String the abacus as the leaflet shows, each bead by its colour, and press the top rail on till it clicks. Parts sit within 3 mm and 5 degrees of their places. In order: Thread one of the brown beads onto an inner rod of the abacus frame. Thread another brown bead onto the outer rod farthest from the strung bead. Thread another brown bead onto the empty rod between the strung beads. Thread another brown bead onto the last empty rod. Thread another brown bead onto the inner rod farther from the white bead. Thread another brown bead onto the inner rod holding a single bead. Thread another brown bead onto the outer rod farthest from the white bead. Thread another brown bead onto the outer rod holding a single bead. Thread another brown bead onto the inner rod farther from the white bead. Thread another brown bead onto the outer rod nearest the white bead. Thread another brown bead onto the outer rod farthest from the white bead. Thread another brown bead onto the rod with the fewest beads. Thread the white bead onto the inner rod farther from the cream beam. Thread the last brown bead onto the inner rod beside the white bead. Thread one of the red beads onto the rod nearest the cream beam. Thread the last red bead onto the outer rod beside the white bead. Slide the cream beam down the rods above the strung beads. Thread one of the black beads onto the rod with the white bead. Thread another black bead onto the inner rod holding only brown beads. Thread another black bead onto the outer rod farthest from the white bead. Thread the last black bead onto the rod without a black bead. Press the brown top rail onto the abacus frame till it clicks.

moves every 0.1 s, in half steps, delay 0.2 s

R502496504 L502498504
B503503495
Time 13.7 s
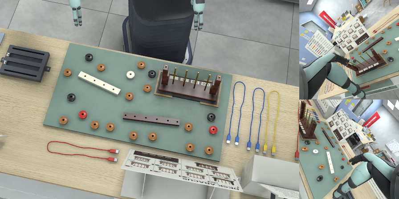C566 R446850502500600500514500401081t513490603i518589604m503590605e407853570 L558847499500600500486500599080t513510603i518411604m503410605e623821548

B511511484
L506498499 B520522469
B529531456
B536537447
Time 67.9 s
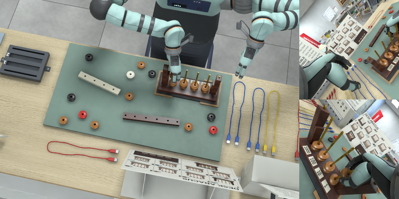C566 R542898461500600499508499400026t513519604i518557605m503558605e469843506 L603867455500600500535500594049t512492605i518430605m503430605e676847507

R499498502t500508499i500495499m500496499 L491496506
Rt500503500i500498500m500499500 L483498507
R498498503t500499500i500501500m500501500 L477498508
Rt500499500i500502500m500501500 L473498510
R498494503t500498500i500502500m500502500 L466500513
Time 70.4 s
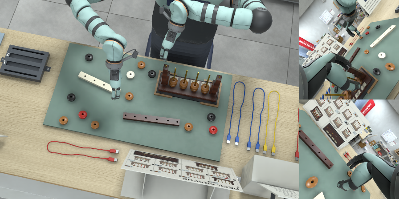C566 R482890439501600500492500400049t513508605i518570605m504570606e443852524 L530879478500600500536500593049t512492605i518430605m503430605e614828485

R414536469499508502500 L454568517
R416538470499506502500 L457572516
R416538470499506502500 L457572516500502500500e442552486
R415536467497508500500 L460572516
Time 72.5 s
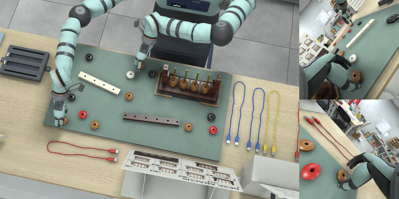C566 R429915419500600500478500402049t513508605i518570605m504570606e445871515 L507915486500600500538500592049t512492605i518430605m503430605e583848482

L503510502t501497500i499502500m501502500
L503524502t501495500i499505500m501505500
L504524501t500494500
L504514501t500495500i500505500m500505500
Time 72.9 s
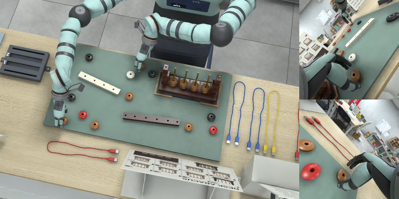C566 R429915419500600500478500402049t513508605i518570605m504570606e445871515 L507917486500600500538500592047t513491605i518431605m503431605e583848482

L503504502t500496500i500505500m500505500
Lt500496500i500505500m500505500
Lt500496500i500505500m500505500
Lt500496500i500505500m500505500
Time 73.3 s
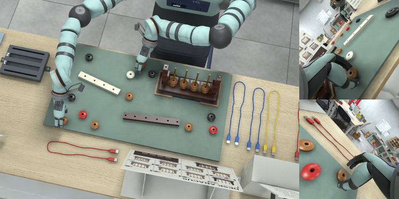C566 R429915419500600500478500402049t513508605i518570605m504570606e445871515 L508921485500600500538500592035t513485605i517438605m504437605e582851481

L502494501t500500499i501500500m500505500
L502490501m500503500
L503474502t500492499i500505499m500501499
L507454500t501486498i499508498m500502499
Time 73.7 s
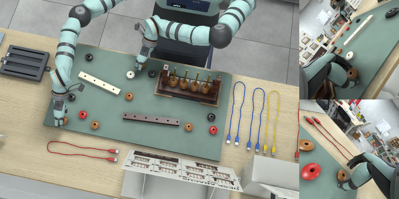C566 R429915419500600500478500402049t513508605i518570605m504570606e445871515 L508920485500600500538500592030t513484604i518440606m504442606e582850481

L519430494t500490499i499505499m500501499
L531410487t501491499i500506499m500503499
L542404483500498500500t501489498i500508499m500504499
L547404479t501488497i500509498
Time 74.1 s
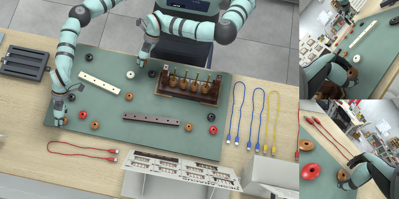C566 R429915419500600500478500402049t513508605i518570605m504570606e445871515 L510909484500600500538500592028t513482604i518441605m504441605e586845482

L549404479t501486497i499510498m500505499
L549406479501498498500t501484496i499511497m500505498
L553410476e560476505
L558416473498498499500m500505498e564482503
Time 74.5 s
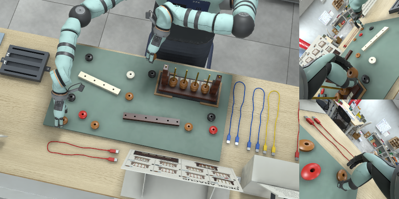C566 R429915419500600500478500402049t513508605i518570605m504570606e445871515 L520888479499600500537500593027t513482604i518441606m503442605e600834483

L571434465498498499500e572490502
L584454461e580502498
L590480459501498498500e586520492
L594500456501496498500
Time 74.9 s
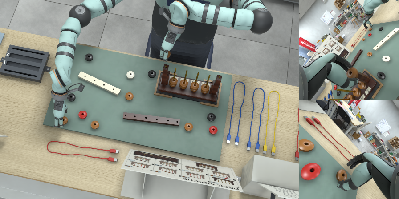C566 R429915419500600500478500402049t513508605i518570605m504570606e445871515 L534872472499600499536501593027t513482604i518442605m503442605e615828484

L596514455
L592518457
L576516465
L557512474500498500500
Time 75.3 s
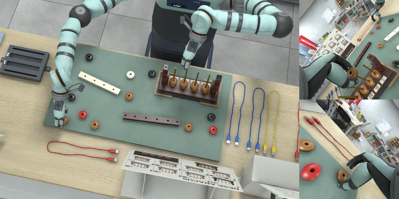C566 R429915419500600500478500402049t513508605i518570605m504570606e445871515 L554873462500600500535500594027t513482604i518442605m503442605e635834484

L531506487
L510498497
L502496501500500497500
hold
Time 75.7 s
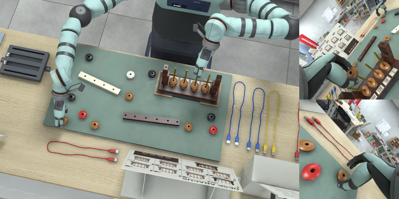C566 R429915419500600500478500402049t513508605i518570605m504570606e445871515 L564876457499600500534500594027t513482604i518442605m503442605e647839485

L500498503
hold
hold
hold
L502496504
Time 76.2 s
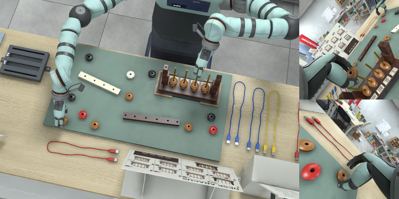C566 R429915419500600500478500402049t513508605i518570605m504570606e445871515 L564876457500600500534500594027t513482604i518442605m503442605e647839485

hold
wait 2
R500510503t500506500i500495500m500495500 L503506500
R500524503 L503514500
R502524504t500506500i500495500m500494500 L502520501
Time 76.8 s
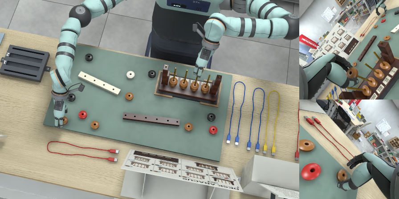C566 R429915419500600500478500402049t513508605i518570605m504570606e445871515 L564876457500600500534500594027t513482604i518442605m503442605e647839485

R503514502t500505500i500495500m500494500 L502524501
R502504504t500504500i500495500m500494500 L503536502
Rt500504500i500494500m500494500 L503548502
Rt500504500i500494500m500494500 L502558504
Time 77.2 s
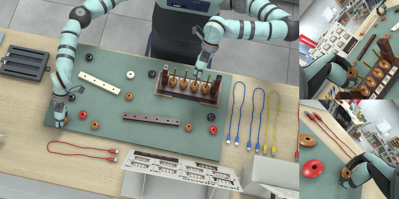C566 R429920419500600500478500402036t513515605i518564605m504564606e445874515 L564880457500600500534500594027t513482604i518442605m503442605e647841484

Rt499500500i500494500m500494500 L502560501
Rt500504499i500498499m500498499 L502548501
Rt500511497i500496498m500498498 L500532503
Rt501518496i499493498m500496498 L500514503
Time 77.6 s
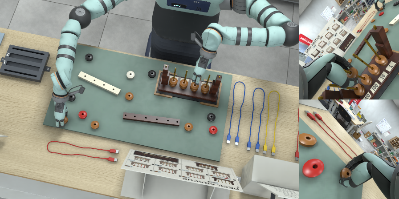C566 R429921419500600500478500402029t513516605i518558606m504558606e445874515 L564893457500600500534500594027t513482604i518442605m503442605e647846481

Rt501517496i499492498m500494498 L502502504t500484496
Ri499491498m500493498
Ri500490497m500492497
hold
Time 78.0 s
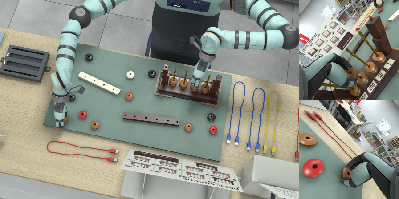C566 R429921419500600500478500402026t513520604i518557605m503559606e445874515 L564898457500600500534500594027t512482604i518442605m503442605e647849480

hold
hold
R500496503
hold
